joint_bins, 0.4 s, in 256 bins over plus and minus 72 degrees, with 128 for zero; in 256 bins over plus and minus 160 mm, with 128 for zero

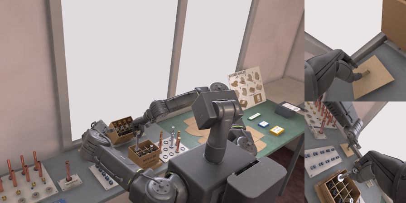R joints 114 30 -106 112 73 -61 68, 506 -16 201, 1 0 -100, 93 38 1, 3, tips 13 28 105, 13 48 106, 5 37 53, -8 35 47, -18 35 43. L joints 97 16 -123 59 70 -41 70, 724 125 64, 10 0 -100, -99 -10 -10, 9, tips 13 -24 105, 13 -54 106, 6 -36 63, -8 -34 56, -18 -33 51. Torso joints 655. Base. Camera -349 621 952, 68 -57 -46, -61 -79 8

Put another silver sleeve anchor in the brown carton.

125 127 124 129 122 131 132 0 128 128 128 128 128 128 128 128 128 128 128 128 128 128 128 128 128 128 128 128 128 128 27 128 128 128 128 128 128 128 128 128 128 128 128 128 128 128 128 128 128 128
